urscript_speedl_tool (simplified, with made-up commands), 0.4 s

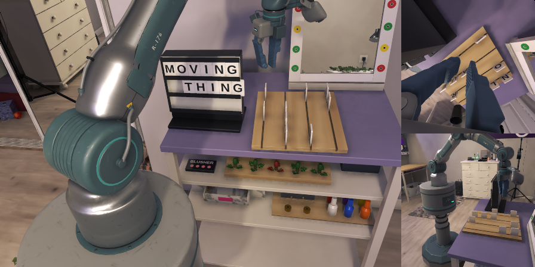R 176 457 984, -3 100 6, 91 0 41, 18. Camera 638, -6 58 81, 99 11 0

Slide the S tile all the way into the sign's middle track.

speedl(in_tool([0.050, 0.029, 0.077, -0.04, 0.01, 0.72]), a=5)
rq_move(204)
